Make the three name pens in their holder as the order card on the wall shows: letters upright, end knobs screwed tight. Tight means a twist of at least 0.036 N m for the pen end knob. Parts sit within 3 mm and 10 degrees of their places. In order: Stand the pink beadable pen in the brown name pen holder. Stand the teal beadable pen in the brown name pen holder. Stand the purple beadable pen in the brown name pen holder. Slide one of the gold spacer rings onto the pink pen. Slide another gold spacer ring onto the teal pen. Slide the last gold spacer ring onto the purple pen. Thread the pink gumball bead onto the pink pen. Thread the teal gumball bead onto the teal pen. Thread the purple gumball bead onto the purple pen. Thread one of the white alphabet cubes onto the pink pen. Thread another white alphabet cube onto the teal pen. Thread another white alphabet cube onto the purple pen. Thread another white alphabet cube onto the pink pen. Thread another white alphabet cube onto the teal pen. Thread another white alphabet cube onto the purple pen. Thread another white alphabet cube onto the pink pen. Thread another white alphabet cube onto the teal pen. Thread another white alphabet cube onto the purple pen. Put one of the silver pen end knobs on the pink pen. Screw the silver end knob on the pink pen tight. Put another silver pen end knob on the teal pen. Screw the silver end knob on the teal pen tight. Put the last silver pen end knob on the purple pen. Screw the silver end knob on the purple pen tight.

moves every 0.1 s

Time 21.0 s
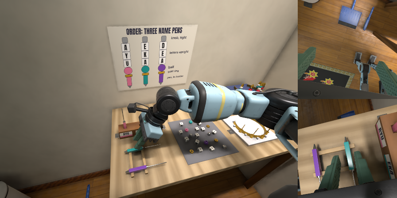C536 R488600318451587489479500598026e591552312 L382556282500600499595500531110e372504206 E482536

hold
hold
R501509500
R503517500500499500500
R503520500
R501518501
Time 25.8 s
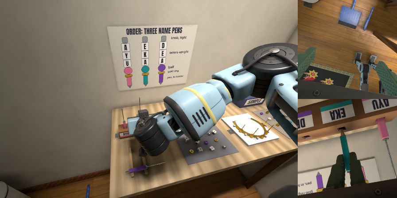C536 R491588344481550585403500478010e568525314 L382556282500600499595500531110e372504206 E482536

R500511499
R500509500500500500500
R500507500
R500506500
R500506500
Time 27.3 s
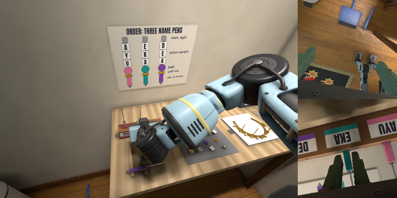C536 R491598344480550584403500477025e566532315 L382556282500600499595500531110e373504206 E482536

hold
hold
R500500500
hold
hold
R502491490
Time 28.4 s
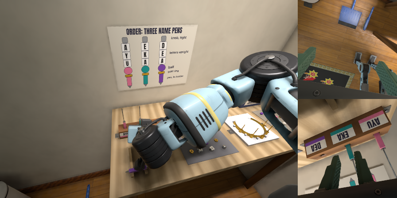C536 R494593331486564576401485495026e569530315 L382556282500600499595500531110e372504206 E482536

R501504483480517512500e505506501
R501503483480517512500e507505501
R501504482479517512500
R501504482479517512500
R500502483480517513500
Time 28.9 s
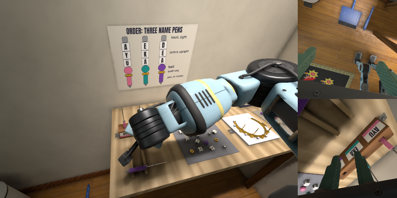C536 R494594322489586551412468535026e573534315 L382556282500600499595500531110e373504206 E482536

R500503482480517513500
R500502482479517512500
R499502482479517512500
R499502482480517513500
R498501482480517513500e517512496
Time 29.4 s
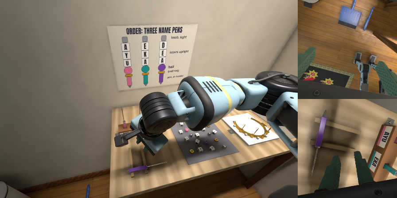C536 R494595312478595521437470572026e582542314 L382556282500600499595500531110e373504206 E482536

R498500482479517512500
R498500482479517512500
R498501482480517513500
R498500484481516512500
R498505487484513510500
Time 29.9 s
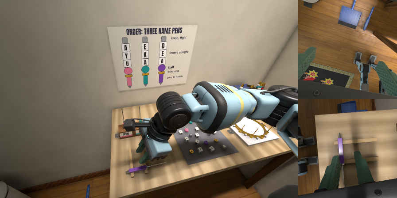C536 R493596302458591495470491595026e592550311 L382557282500600499595500531110e372504206 E482536

R498510490489509507500
R499511494494505504500
R500509498
R500506500
hold
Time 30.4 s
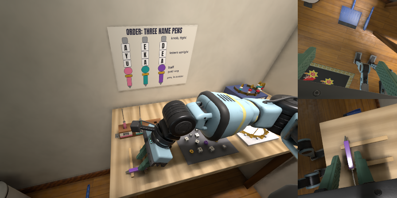C536 R492601300451587490479500598026e596556309 L382556282500600499595500531110e372504206 E482536

hold
hold
R501508500500499500500
R502517500
R502520500e502508498
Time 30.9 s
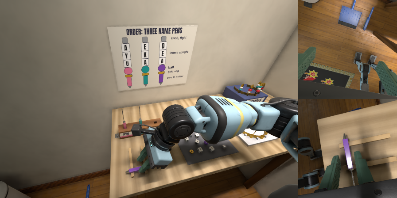C536 R493606300452587489478500597026e596558309 L382556282500600499595500531110e372504206 E482536

R500518500e501506499
R499513500e500504500
R500508500
R500504500
hold
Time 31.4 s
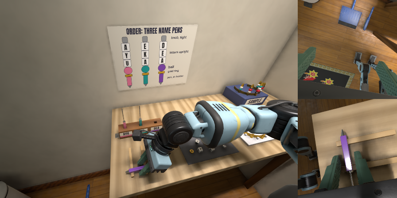C536 R493610300452587489478500597026e596559308 L382556282500600499595500531110e373504206 E482536

hold
R500500500500500500474
hold
hold
hold
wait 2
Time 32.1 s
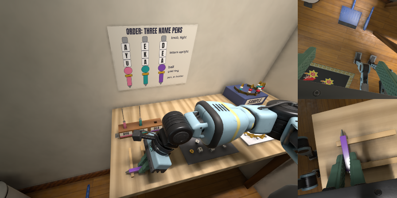C536 R493610300452587489478500597010e596559308 L382556282500600499595500531110e373504206 E482536

R501486502501498499500
R503475504504496498500
R505477511511491494500
R508486518517486490500
R509490522519484487500
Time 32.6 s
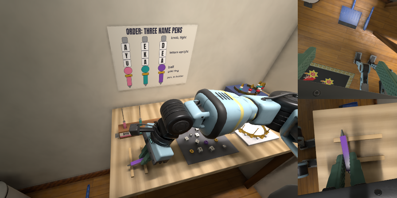C536 R495602304460592497465488593010e594552311 L382556282500600499595500531110e373504206 E482536

R509492522520483487500
R509492522521483487500
R510492522521484487500
R509491523521484488500e492481503
R508491523520483488500e493482502
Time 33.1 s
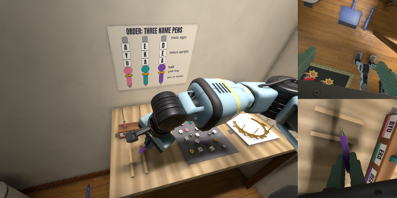C536 R500597316480595524434469568010e588542313 L382556282500600499595500531110e373504206 E482536

R508490523520483487500e492482501
R508490522520483487500
R507490522521483488500
R507490522521484488500
R507489522520484488500
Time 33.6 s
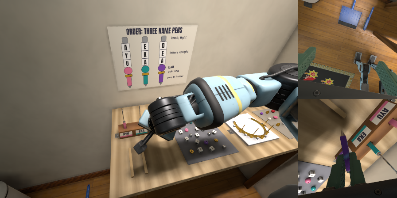C536 R504592329490584554410469530010e585535313 L382556282500600499595500531110e373504206 E482536

R507488522520483488500
R506488522520483488500
R505488522521483488500
R505489521520484488500
R505489521519485489500e510493496
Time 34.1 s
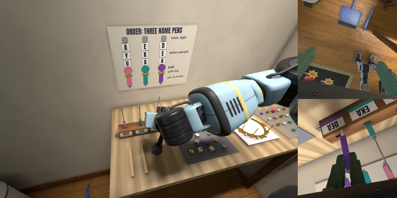C536 R508585341486561578401488491010e588531312 L382556282500600499595500531110e373504206 E482536

R502495520514488492500e508496497
R499501519509493495500e502499499
R499506512504497498500e500503500
R499507505e500505501 Le500500500
R500504501500500500500
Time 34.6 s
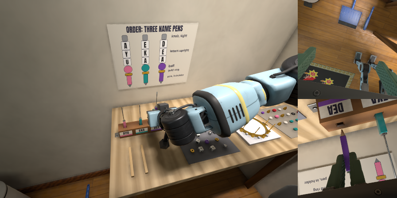C536 R508585348481550584402500478010e590530311 L382555282501600499595500531110e373503205 E482536

hold
hold
hold
R500503498
R501508496
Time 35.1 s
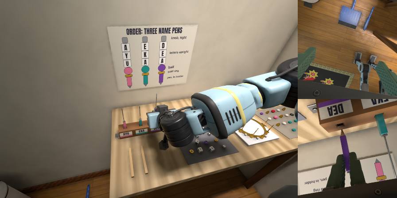C536 R508587348481550584402499478010e590531311 L382556282500600499595500531110e372504206 E482536

R501511497
R500512499
R500510500
R500508500
R500506500
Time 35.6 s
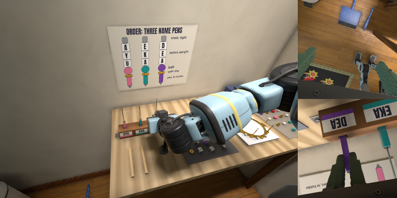C536 R508592348481549585402500478010e589535312 L382556282500600499595500531110e373504206 E482536

R500505500
R500507500
R500508500
hold
R500508500
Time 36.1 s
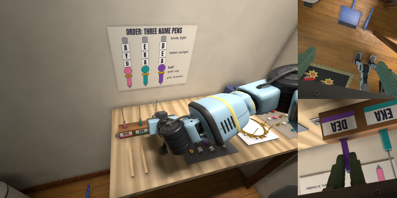C536 R508594348481549585402500478010e588536312 L382556282500600499595500531110e372504206 E482536

hold
hold
R500505500
R500511500
R500511500
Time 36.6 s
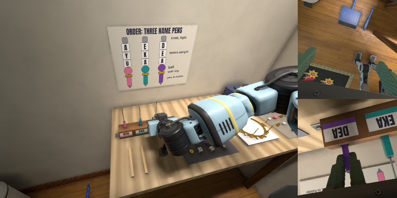C536 R508597348481550584402500478010e588538313 L382556282500600499595500531110e372504206 E482536

R500507500500500500516
hold
R500501499
hold
hold
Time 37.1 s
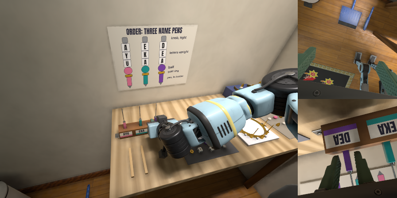C536 R508599348481550584402500478026e588539313 L382556282500600499595500531110e372504206 E482536

hold
R502492490
R506484479499501500497
R510480474497504501500e506487498
R514482475493509503500e505487498
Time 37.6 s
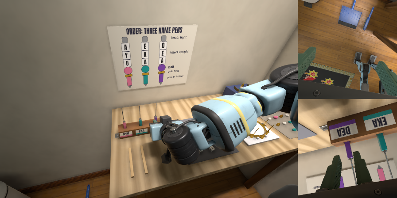C536 R511592339483553583402497482023e589535312 L382556282500600499595500531110e372503206 E482536

R517488481489515505500e505492498
R519494488485519507500e508496498
R520498491483521508500e509498497
R520499491483521508500e511499497
R519498490483521508500e511498495 Le501499500
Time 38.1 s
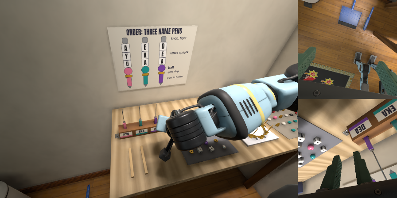C536 R522590332502574568404483520023e594534310 L382557282500600499595500531110e372504206 E482536

R519499489483521508500
R518499489484521508500
R518501489484521508500
R519506489483521508500
R520509488483521508500
